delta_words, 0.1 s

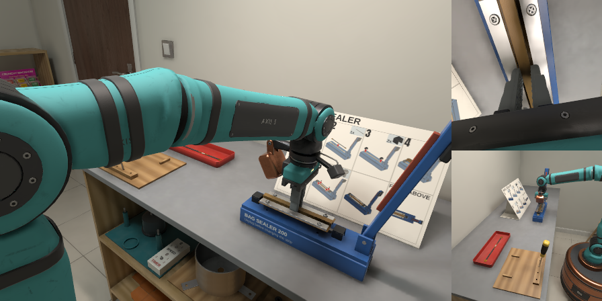R 188 418 582, -1 100 0, -61 0 -79, 13. Base. Camera 518, 1 42 91, 100 -2 0

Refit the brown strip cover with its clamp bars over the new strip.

R down 8 close 13
